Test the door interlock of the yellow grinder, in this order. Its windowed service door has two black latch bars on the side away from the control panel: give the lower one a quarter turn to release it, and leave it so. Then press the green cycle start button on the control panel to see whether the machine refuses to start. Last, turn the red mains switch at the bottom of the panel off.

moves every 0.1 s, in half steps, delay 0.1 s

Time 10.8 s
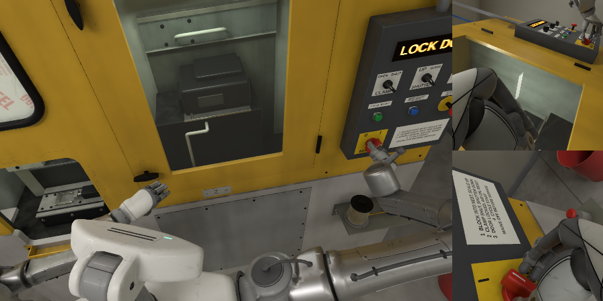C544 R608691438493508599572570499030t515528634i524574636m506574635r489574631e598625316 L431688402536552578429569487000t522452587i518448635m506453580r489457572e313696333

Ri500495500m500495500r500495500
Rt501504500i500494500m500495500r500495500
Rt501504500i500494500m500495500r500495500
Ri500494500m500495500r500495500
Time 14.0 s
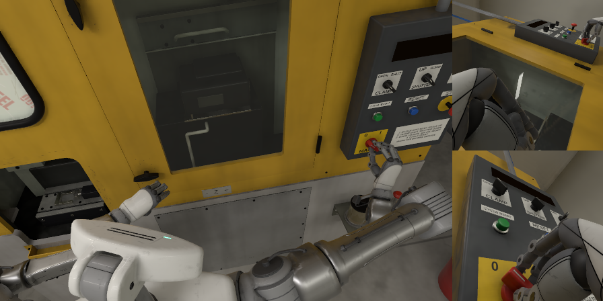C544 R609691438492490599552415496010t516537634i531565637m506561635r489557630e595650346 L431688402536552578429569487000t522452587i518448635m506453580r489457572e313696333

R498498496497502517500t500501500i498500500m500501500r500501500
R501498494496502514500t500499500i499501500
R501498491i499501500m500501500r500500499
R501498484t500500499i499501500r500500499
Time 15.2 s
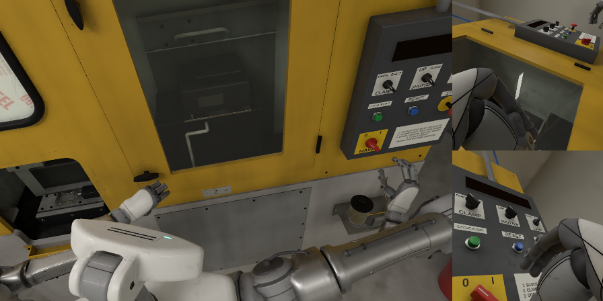C544 R614695415495496600561421500047t513519634i525582635m507582635r488579632e599643334 L431688402536552578429569487000t522452587i518448635m506453580r489457572e313696332

R502502478t498489500i500510500m500511500r500514500
R499498497t498489500i500511500m500511500r500514500
Ri500508500m500508500r500510500
Ri500505500
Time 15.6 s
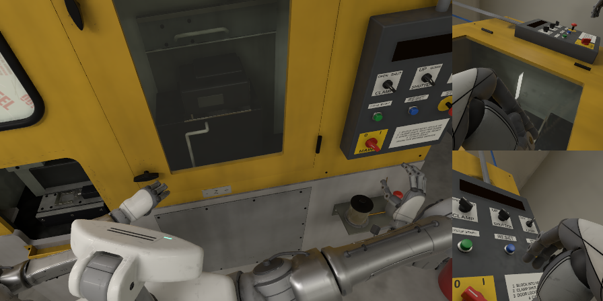C544 R615696410495497600562421501074t511505634i525596636m507596635r488596632e600642331 L431689402536552578429569487000t522452587i518448635m506453580r489457572e313696332

hold
Lt500500501i500499500
Lt499499511i499486503m500500508r500501503
Lt495512536i500467505m499494528r500503519
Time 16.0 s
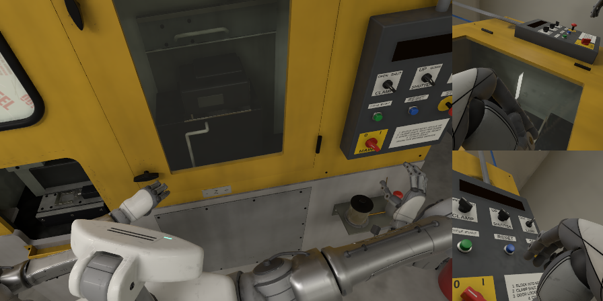C544 R615696410495497600562421501080t511503634i525599636m507598635r488599632e600642331 L431688402536552578429569487000t522452588i518447635m506453581r489457572e313696333

Lt489540545i502456502m499467548r498479548
Lt488552532i505457497m499444543r497443554
Lt492542511i505474496m501450523r499430535
Lt496523499i504483496r502457510
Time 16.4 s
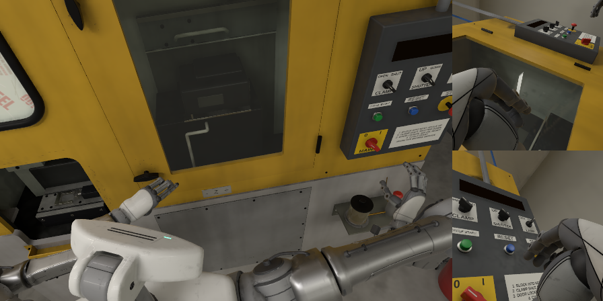C544 R615696410495497600562421501080t511503634i525599636m507598635r488599632e600642331 L431689402536552578429569487073t511495635i521400638m505411634r487421629e313696333

Lm501484501r502480499
Lt499505499i502494498r501493499
hold
hold
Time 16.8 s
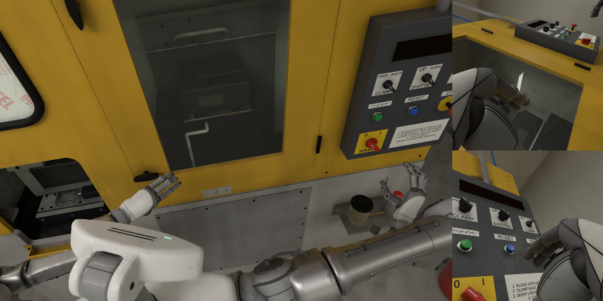C544 R615696410495497600562421501080t511503634i525599636m507598635r488599632e600642331 L431688402536552578429569487104t509510633i524392636m506388636r489388631e313696333

hold
hold
hold
hold
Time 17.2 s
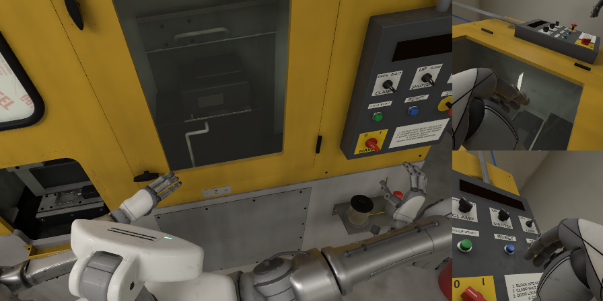C544 R615696410495497600562421501080t511503634i525599636m507598635r488599632e600642331 L431688402536552578429569487104t509511633i525391636m506388636r489387631e313696333

hold
hold
hold
hold
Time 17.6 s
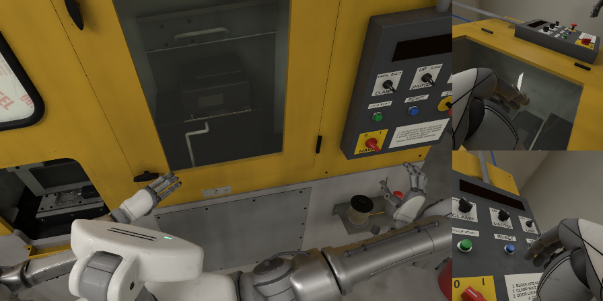C544 R615696410495497600562421501080t511503634i525599636m507598635r488599632e600642331 L431689402536552578429569487104t509511633i525391636m506388636r489387631e313696333

done
